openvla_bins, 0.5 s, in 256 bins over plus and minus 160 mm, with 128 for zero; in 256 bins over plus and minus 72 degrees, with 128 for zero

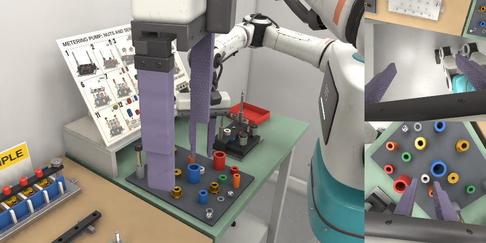R 51 82 856, 0 88 47, -100 4 -8, 33. L 2 20 353, 0 88 47, 31 -45 84, 128. Base. Camera 549, 0 -88 -47

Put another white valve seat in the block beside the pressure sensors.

128 139 135 128 128 128 64 128 128 128 128 128 128 255 128 128 128
